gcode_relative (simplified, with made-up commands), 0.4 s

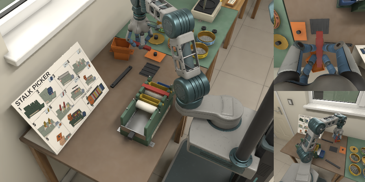R 579 -176 163, 1 0 -100, 72 69 1, 30, tips 0 -24 156, 25 0 156, 0 25 157, -25 0 156. Camera 43 846 1115, 31 -58 -75, -88 -47 0

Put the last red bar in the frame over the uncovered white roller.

G91 G1 X-54.9 Y72.9 Z11.3 A0.0 B0.1 C-0.1 S15.3
